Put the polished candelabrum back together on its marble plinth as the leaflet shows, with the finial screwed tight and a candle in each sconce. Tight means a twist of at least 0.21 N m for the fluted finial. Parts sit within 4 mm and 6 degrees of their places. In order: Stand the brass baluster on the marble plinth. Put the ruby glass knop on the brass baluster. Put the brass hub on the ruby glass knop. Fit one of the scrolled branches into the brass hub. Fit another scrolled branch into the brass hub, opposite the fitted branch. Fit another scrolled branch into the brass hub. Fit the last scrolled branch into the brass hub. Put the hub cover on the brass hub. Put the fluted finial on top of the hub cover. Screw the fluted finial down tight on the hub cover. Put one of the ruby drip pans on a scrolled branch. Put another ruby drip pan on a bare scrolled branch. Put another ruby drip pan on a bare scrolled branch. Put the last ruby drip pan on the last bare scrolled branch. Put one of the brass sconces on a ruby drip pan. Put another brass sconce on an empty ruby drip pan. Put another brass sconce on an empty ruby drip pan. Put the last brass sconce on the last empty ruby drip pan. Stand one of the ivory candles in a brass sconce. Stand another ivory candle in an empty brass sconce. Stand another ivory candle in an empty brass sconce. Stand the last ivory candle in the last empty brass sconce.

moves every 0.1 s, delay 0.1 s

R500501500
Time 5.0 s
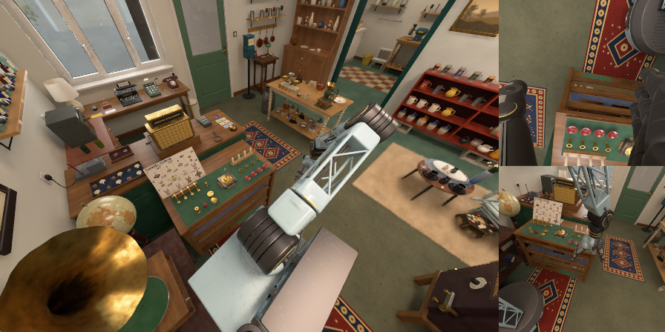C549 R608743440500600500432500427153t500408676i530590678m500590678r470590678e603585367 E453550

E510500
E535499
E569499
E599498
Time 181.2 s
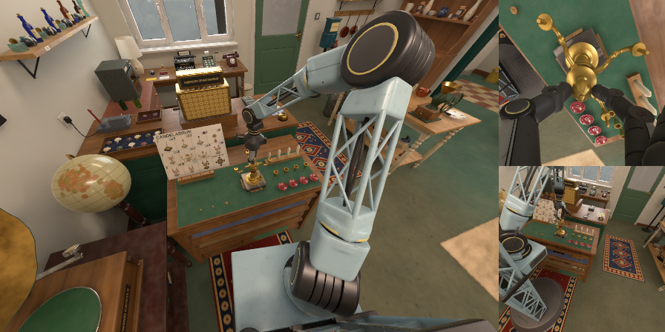C549 R508667411500600500523500597027t500474676i530625657m500524678r470624657e566527340 E492549

Rt500520492i500491507m500470486r500493506
R500501500500503500500t500520492m500470486r500492506
R500500500500507500500t500522491i500492506m500468485r500492506
R500500500500509500500i500492506r500492506
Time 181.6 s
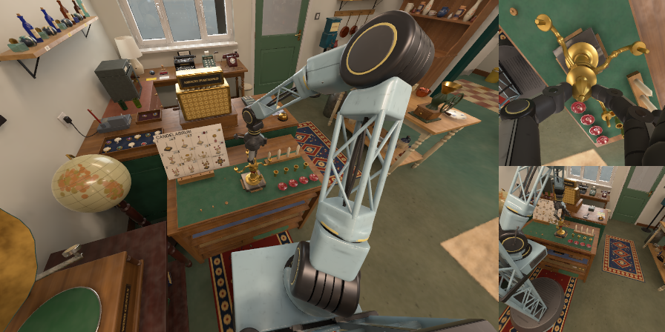C549 R508667411500600500528500596023t500476675i530616664m500522677r470615665e565527340 E492549

R500500500500510500500t500522491i500492505m500468485r500492505
R500500500500510500500i500492505r500492505
R500500500500510500500i500492505r500492505
R500500500500507500500i500492505r500492505
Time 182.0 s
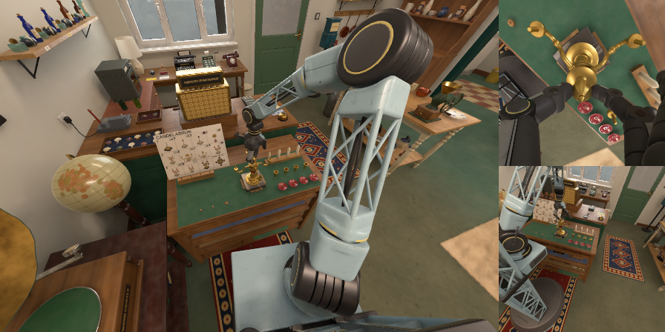C549 R508667411500600500541500591023t500476675i530606671m500522677r470605671e563526340 E492549

R500501500500498500500i500492504r500493504
hold
Ri500495502
hold
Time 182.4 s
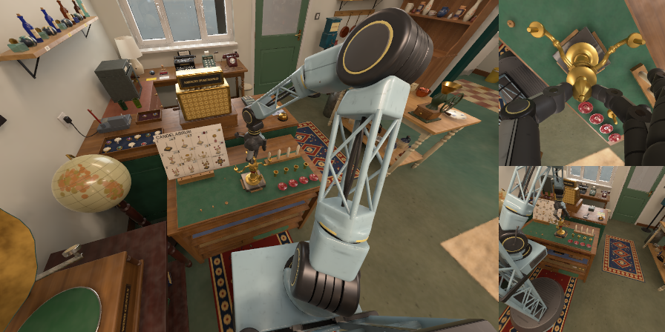C549 R508667411500600500539500592023t500476675i530596676m500522677r470599675e563526340 E492549

hold
R500500500t500516494m500475490r500499500
Rt500506498m500491497
Rt500499500i500501500m500500501r500501500
Rm500501500
hold
Rt500500499m500500499
Rt500497500m500502500
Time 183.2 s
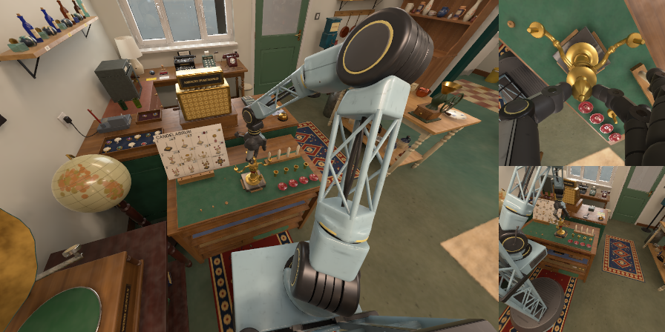C549 R508667411500600500539500592029t500473675i530597676m500525678r470599675e563526339 E492549

Rt500493500i500509495m500507500r500508495
Rt500491500i500516490m500508500r500513492
Rt500494500i500516490m500506500r500514491
Ri500516489r500514490
R500499500i500511492r500512491
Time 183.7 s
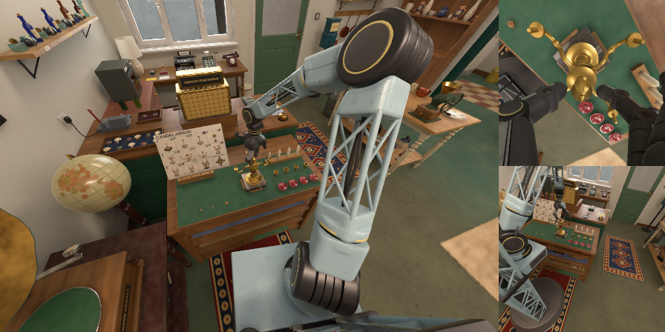C549 R508667411500600500539500592043t500466675i530615665m500532678r470614666e563526339 E492549

R500491500i500509493r500510492
R502483499500502500500i500506495r500506495
R511480496500510500500r500503497
R523484494500519500500
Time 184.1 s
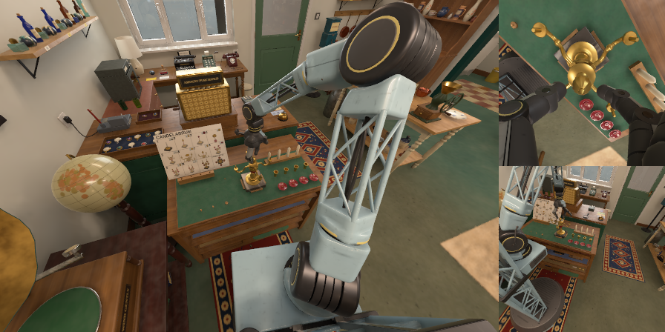C549 R510660410500600500544500590044t500466675i530624658m500532678r470624658e563523334 E492549

R536500491500528500500e505488479
R543517489500535500500t500497500m500502500r500503497
R547526489499539500500t500494500m500506500r500504496
R546525488500539500500t500491500m500509500
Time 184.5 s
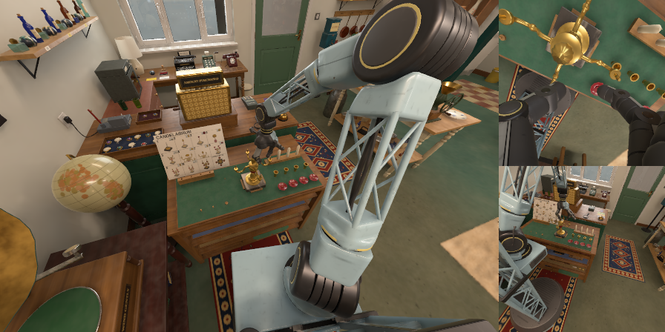C549 R527665406500600500581500558048t500463675i530624657m500534678r470622660e565520328 E492549

R545525488500538500500t500489500m500511500
R544527489500538500500r500505496e504500498
R541529490500539499500e504502503
R536532491500538499500r500503497
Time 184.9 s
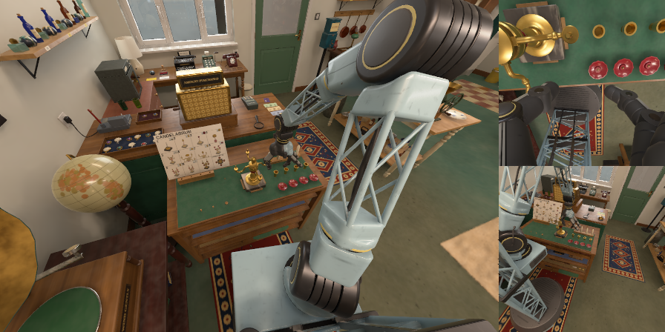C549 R546676401499600499600501504068t500454675i530624657m500545678r470625657e567520329 E492549

R527536493500538499500
R519541495500538499500r500499500
R511545497501536499500
R505547498501532499500
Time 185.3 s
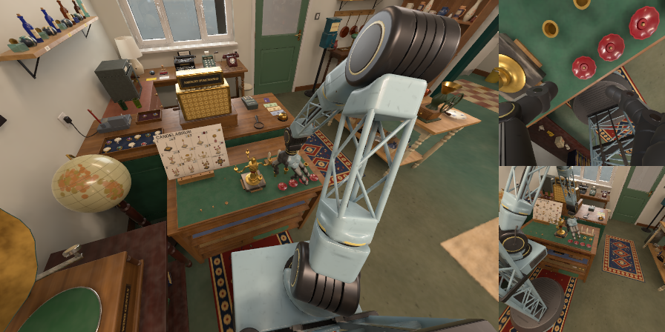C549 R555692399499600500587500450069t500453675i530624657m500545678r470624657e564526339 E492549

R501539499500521499500r500501500
R500527500500510499500r500500501
R500513500501504499500r500500501e498505506
Re501500499
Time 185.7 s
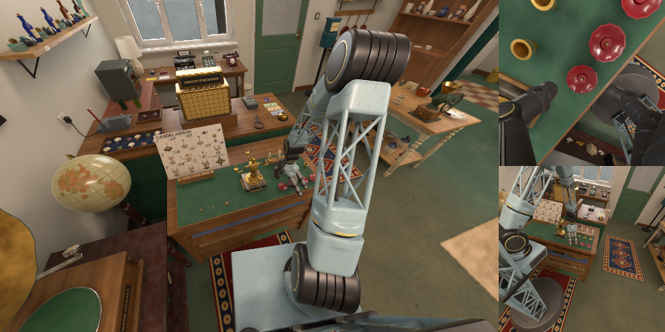C549 R555705399500600500574500433069t500453675i530624657m500545678r470625657e561533348 E492549

hold
R499501499r500501499
R499502499
R500506499
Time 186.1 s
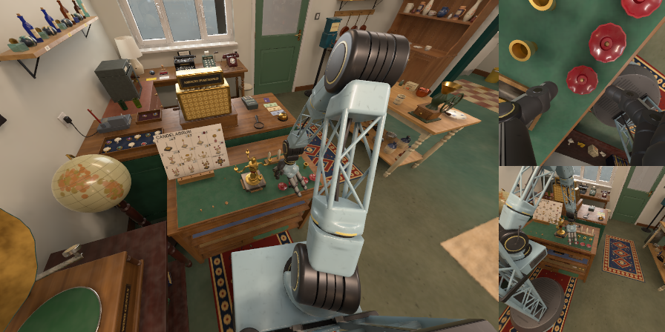C549 R555705399500600500574500433069t500453675i530624657m500545678r470623658e561533348 E492549

R500512498
R499519497500499500500
R499522497
R500520499
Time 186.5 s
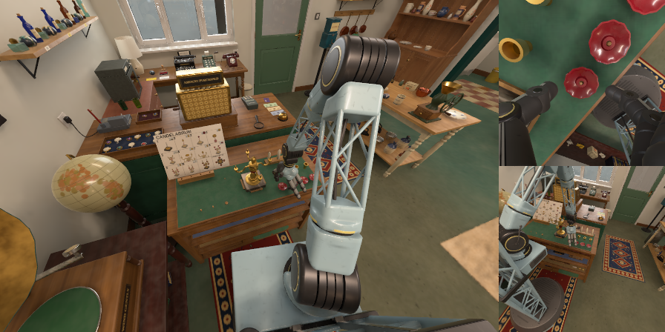C549 R555711398500600500575500433069t500453675i530624657m500545678r470623658e560537353 E492549

R500515500
R500508500
R500503500
hold
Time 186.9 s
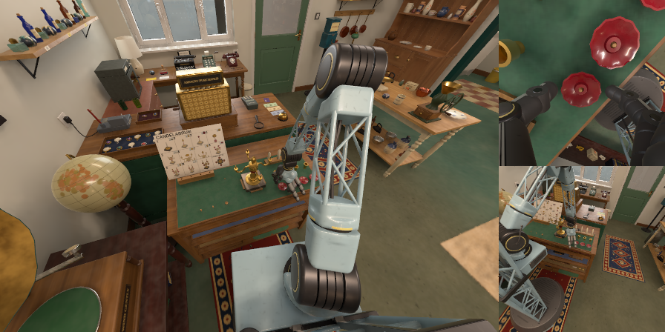C549 R555715398500600500575500433069t500453675i530624657m500545678r470623658e559539356 E492549

Rt500503500m500497500
Rt500507500m500493500
Rt500510500m500490500
Rt500503500i500499501m500496500r500501499
Ri500501500
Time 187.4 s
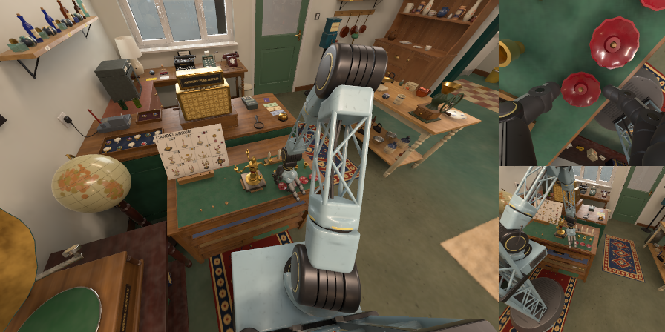C549 R555715398500600500575500433056t500459676i530624657m500538678r470623658e559539356 E492549

Rt500501500m500499500
Rt500505500i500498502m500493499r500501499
Rt500509499i500494505m500487498r500497502
Rt500510498i500491508m500485497r500493506
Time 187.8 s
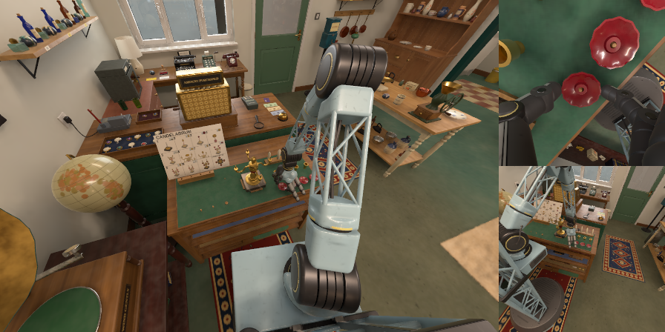C549 R555715398500600500575500433054t500460676i530624658m500536678r470622660e559539356 E492549

Ri500492507r500492506
R500498500t500511498i500492506m500485497r500494504
R500493500i500492506r500495503
R500487500r500493505
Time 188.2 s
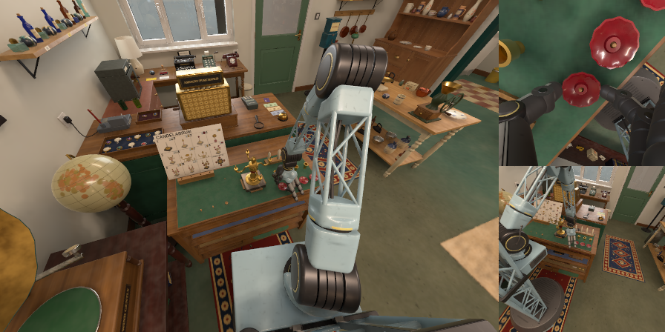C549 R555714397500600500575500433052t500460676i530611668m500536678r470611668e559538354 E492549

R500481500i500499501r500492505
R500480499
R500483500i500499500r500498501
R500491500r500498501
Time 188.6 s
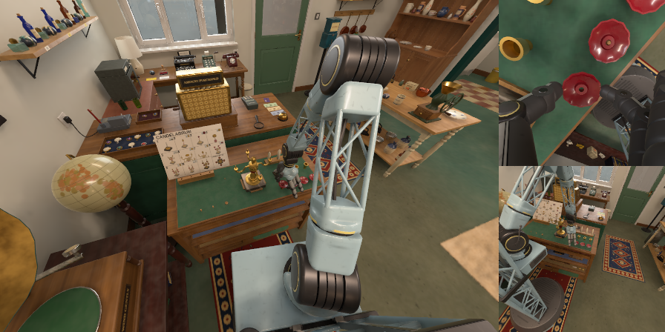C549 R555706397500600500575500433052t500461676i530608670m500536678r470603673e560533349 E492549

R500497501i500498501r500498501
Ri500495503
R500501500i500494503r500498501
hold
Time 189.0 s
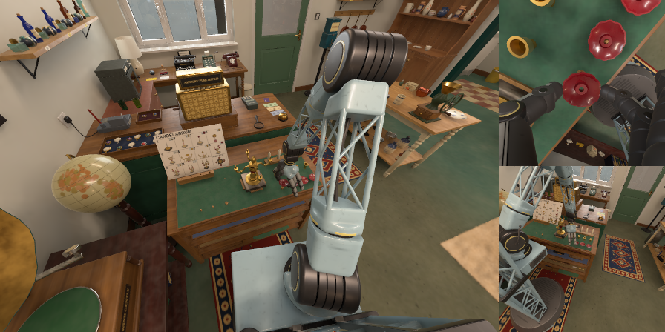C549 R555705398500600500575500433052t500461676i530604672m500536678r470601674e560532348 E492549

R499497500500499501500i500496502r500498501
R497492501500497501500i500496502r500498501
R493482501500493500500
R488471500500489500500e501481475
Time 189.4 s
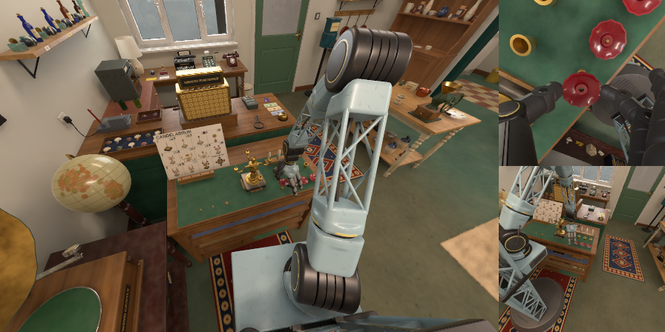C549 R554702398500600500577500436052t500461676i530599675m500536678r470600675e560530345 E492549

R484460500500485500500i500497501m500484496r500498500e503477467
R484453501500482500500e502475463
R482450502499481500500i500498501r500498501e500476461
R480449502499480500500r500497501e499478462
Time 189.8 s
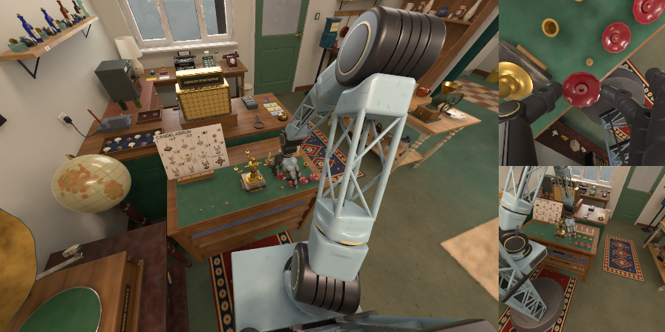C549 R547684398500600501589500455052t500461676i530595676m500536678r470597675e560520330 E492549

R479450501499479500500e498481464
R477451501499477501500
R473455502499473501500
R469461502499469500500
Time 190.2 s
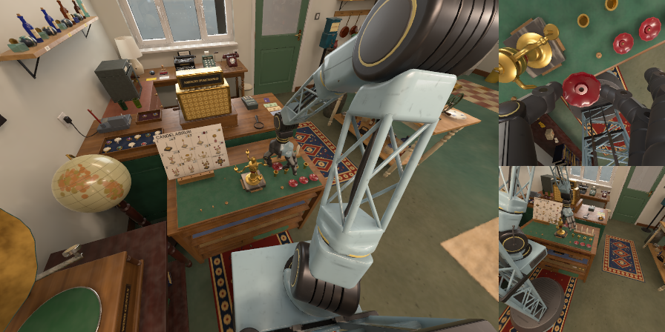C549 R538662399500600500599500486052t500461676i530595676m500536678r470594676e559513317 E492549

R467470503499467500500
R466481503499467501500
R467490503500467501500
R467498502500467501500e502503508
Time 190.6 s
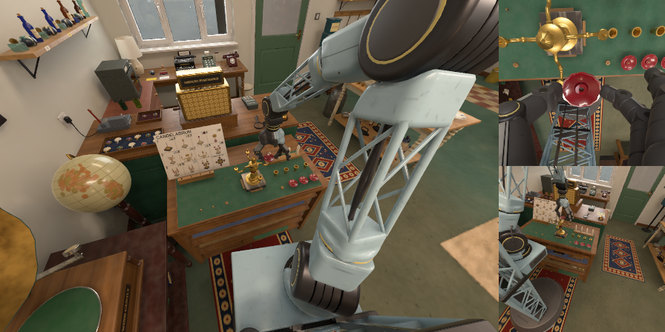C549 R524651400500600500594500534052t500461676i530595677m500536678r470594676e557512315 E492549

R466502502500467501500e503506513
R467505503499467500500e502507516
R467507502500467500500e500508517
R467509502500467501500e501509519
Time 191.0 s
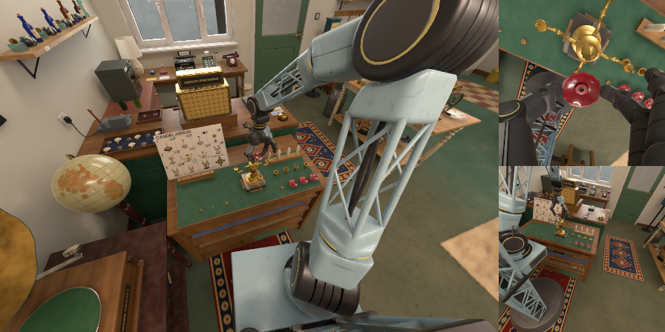C549 R510651401501600500566500575052t500461676i530595677m500536678r470594676e557515322 E492549

R468513502500467501500e500511522
R468516503500467500500e500514525
R468519502500469500500
R470521501500472501500
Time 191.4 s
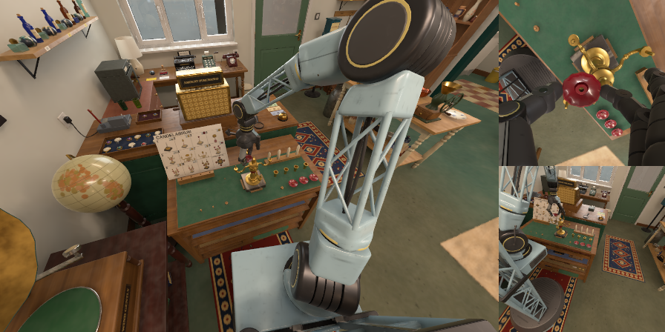C549 R496656402501600500522500597052t500461676i530595677m500536678r470594676e557521333 E492549

R478521501500478501500
R487518501501487500500
R495512501501495500500
R499506500
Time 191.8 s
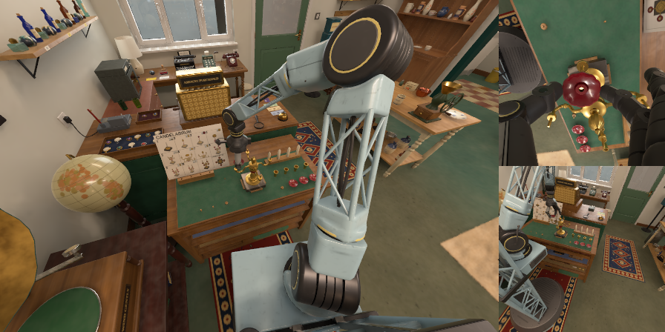C549 R488664402501600500495500600052t500461676i530595677m500536678r470594676e555526341 E492549

R501502500500500501500
hold
hold
R498501500
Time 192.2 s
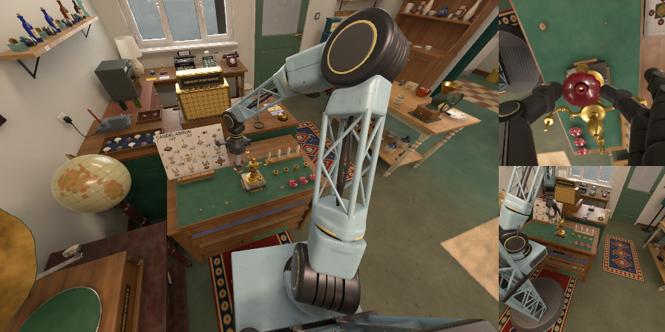C549 R488665402500600500494500600052t500461676i530595677m500536678r470594676e556526341 E492549

R497502500
R496502500
R495503500
R495503499
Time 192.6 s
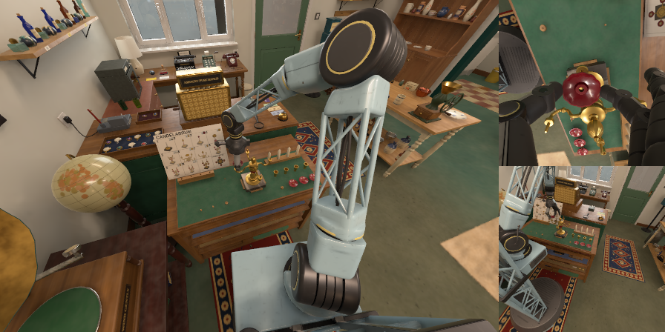C549 R486665402500600500495500600052t500461676i530595677m500536678r470594676e555527342 E492549

R495503499500500499500
R495503500
R495504500
R498505500
